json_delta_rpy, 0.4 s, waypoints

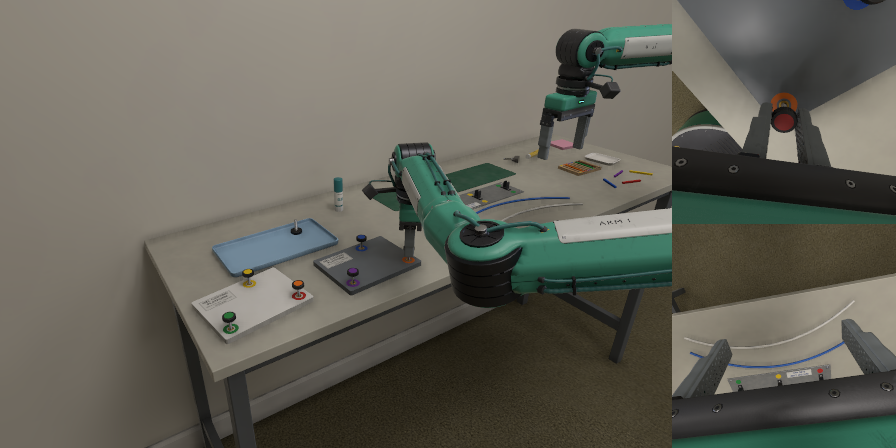R 575 56 241, 0 0 -100, 0 100 0, 110. L 680 389 43, 0 0 -100, 77 -64 0, 24. Camera -41 1001 590, 77 -45 -46, -52 -85 -3

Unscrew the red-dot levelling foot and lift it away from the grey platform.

{"right": {"position": {"x": -0.2, "y": 0.0, "z": 0.1}, "rotation": {"roll": 0.0, "pitch": -0.1, "yaw": 0.0}}, "left": {"position": {"x": 0.2, "y": 0.2, "z": -0.4}, "rotation": {"roll": 0.2, "pitch": 0.3, "yaw": 51.3}, "grip": 0.17}}
